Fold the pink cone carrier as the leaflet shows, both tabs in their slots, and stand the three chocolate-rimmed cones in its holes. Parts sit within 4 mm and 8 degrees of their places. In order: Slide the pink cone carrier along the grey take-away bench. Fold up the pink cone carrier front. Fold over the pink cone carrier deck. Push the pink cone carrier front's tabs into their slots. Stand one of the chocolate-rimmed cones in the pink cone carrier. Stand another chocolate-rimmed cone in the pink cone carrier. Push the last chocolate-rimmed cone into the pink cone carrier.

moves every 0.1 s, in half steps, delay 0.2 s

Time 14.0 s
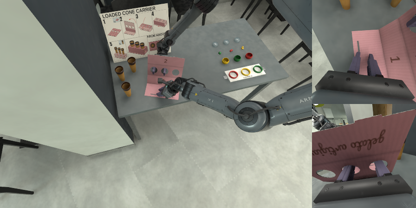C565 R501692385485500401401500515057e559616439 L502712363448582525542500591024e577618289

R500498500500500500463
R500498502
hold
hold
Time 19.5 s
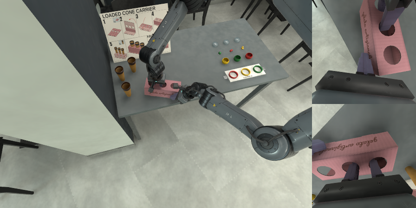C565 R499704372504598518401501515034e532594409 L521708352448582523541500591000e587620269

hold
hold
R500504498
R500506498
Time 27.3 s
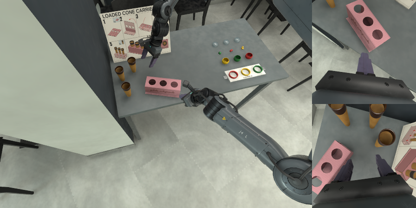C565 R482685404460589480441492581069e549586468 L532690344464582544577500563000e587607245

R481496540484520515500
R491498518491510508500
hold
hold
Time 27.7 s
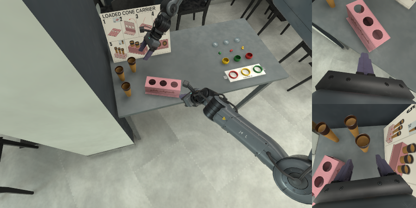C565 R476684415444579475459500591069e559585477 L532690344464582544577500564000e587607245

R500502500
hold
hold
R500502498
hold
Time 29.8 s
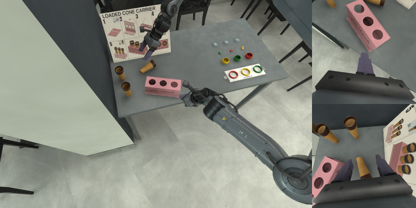C565 R476684415444579474460501592069e559585477 L532690344464582544577500564000e587607245

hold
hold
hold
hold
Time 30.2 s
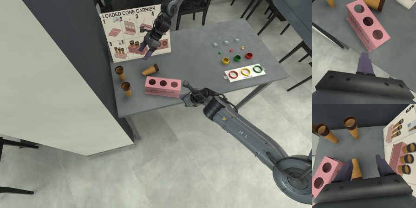C565 R476684415444579474460501592069e559585477 L532690344464582544577500564000e587607245

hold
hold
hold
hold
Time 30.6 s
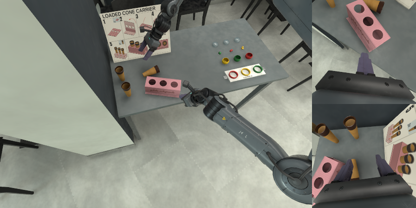C565 R476684415444579474460501592069e559585477 L532690344464582544577500564000e587607245

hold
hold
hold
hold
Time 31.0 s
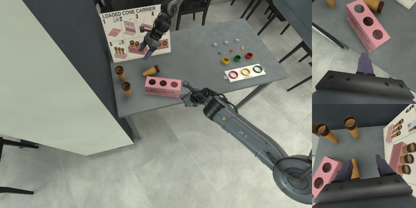C565 R476684415444579474460501592069e559585477 L532690344464582544577500564000e587607245

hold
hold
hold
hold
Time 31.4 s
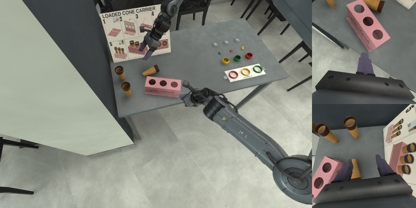C565 R476684415444579474460501592069e559585477 L532690344464582544577500564000e587607245

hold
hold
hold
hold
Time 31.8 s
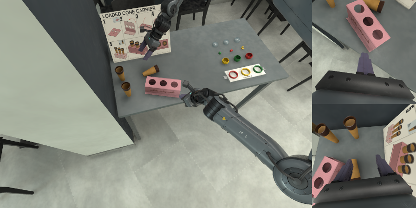C565 R476684415444579474460501592069e559585477 L532690344464582544577500564000e587607245

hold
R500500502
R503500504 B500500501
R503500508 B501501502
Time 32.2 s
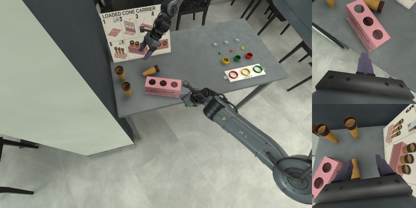C565 R476684415444579474460501592069e559585477 L532690344464582544577500564000e587607245

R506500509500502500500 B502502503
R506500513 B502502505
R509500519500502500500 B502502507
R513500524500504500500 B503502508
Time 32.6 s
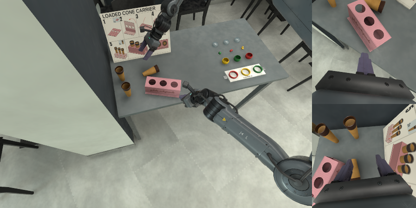C565 R476684415444579474460501592069e559585477 L532690342463582544577500564000e587607245

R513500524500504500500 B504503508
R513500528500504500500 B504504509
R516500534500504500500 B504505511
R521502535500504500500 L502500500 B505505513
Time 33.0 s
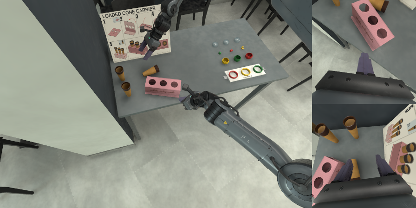C565 R476684415443579475460501592069e557583477 L531690339462582543575500566000e589607243

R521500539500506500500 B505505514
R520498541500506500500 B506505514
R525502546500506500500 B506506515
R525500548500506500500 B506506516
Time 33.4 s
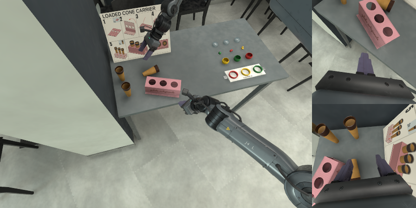C565 R476684415443578475460501592069e555580476 L530690332460582541572500569000e592607239

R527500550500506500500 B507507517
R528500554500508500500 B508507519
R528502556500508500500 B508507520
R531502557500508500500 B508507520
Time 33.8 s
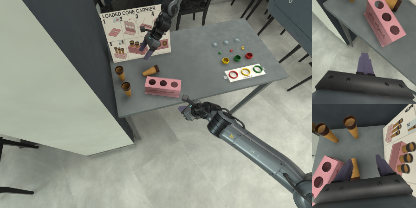C565 R476684415444579475460501592069e550574473 L529690323458582539568500573000e596607233

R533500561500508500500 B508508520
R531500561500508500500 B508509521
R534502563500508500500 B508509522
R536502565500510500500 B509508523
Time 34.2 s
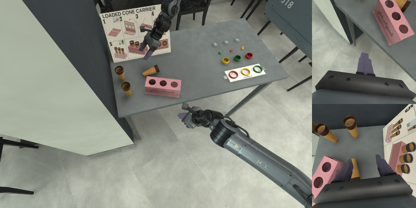C565 R476684416444579475460501592069e546570470 L529690314456582537564500577000e600607229

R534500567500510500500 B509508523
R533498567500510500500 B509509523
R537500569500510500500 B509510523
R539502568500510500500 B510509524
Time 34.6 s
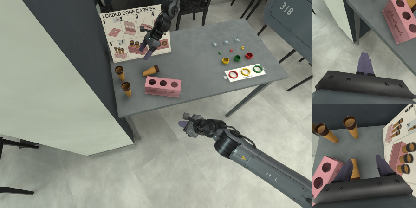C565 R476684415443578475460501592069e539564464 L528690303454582533558500581000e606607223

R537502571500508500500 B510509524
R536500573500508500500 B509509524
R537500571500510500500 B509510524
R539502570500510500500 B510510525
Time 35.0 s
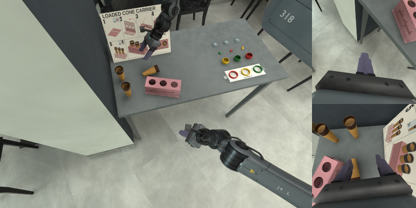C565 R476684415444579474460501591069e530559455 L529690292451582530552500585000e612607217

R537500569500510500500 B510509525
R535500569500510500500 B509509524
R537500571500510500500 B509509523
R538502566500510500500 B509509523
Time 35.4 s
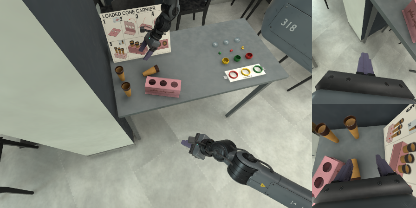C565 R476684415444579474460501592069e519555442 L531690278449582526545500589000e621607211

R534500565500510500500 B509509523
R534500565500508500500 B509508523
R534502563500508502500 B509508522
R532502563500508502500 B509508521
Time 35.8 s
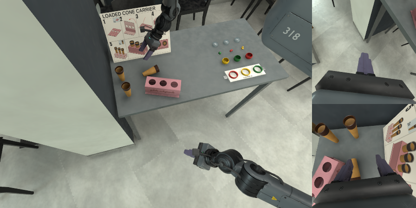C565 R476684415444579474460501592069e513555433 L534690268447582522539500592000e626607207

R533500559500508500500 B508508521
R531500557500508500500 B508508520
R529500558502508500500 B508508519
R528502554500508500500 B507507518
